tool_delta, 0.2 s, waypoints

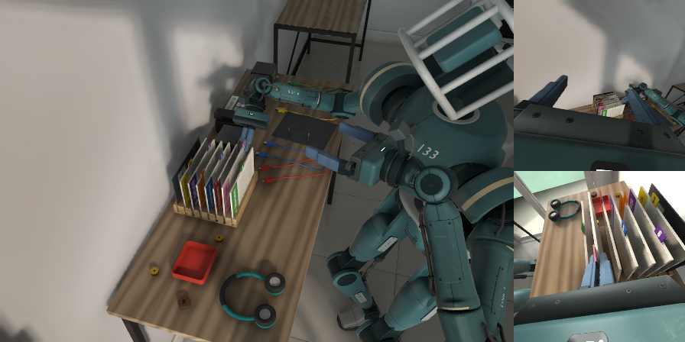R -61 950 1050, -27 59 -76, -95 -3 31, 5. L 127 555 630, -77 7 63, 63 17 76, 110. Base. Camera 1112, -1 71 70, 100 2 0

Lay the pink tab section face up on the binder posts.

R521500484500501500495 L500500500 B500500500
